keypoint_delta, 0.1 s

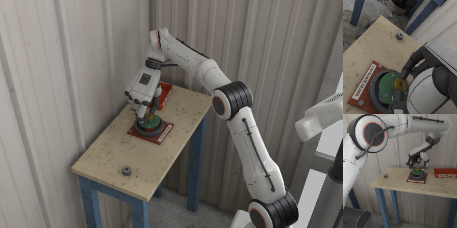R -63 1079 1246, 0 100 1, -47 1 -88, 11, tips 25 45 154, 26 89 156, 9 64 89, -15 61 80, -31 60 72. Camera 1880, 1 65 76, 100 -2 0

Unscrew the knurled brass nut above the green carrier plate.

R500500499495500491505500510t501513495i501487494m500499500r500500500l501499501
